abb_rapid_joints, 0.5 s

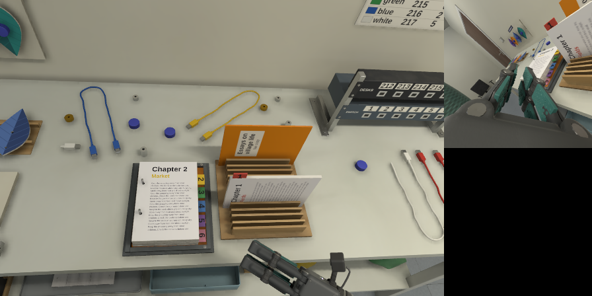R joints 115 49 29 125 43 -45 86, 523 -60 954, -10 99 -6, 49 0 -87, 15. Torso joints 638. Camera 306 -67 1522, 53 29 -80, 60 -79 11
MoveAbsJ [114.6,49.3,28.6,125.0,43.4,-45.4,85.6], vmax, fine, tool0;
g_MoveTo 14.9;
Set_torso [637.5];

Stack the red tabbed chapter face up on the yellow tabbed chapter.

MoveAbsJ [122.9,46.0,25.4,116.4,27.8,-58.4,86.3], vmax, fine, tool0;
